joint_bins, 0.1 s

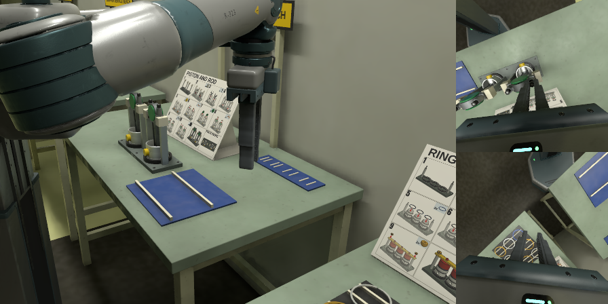R joints 106 66 -91 117 102 -99 74, 500 -378 328, 0 0 -100, 39 92 0, 26. L joints 91 127 -84 141 95 -95 -149, 172 551 242, 0 0 -100, -29 96 0, 12. Torso joints 805. Base. Camera 396 -1015 604, 10 92 -38, 100 -10 1

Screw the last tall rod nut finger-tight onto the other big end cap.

128 128 128 128 128 128 128 52 128 128 128 127 128 128 127 0 128 128 128 128
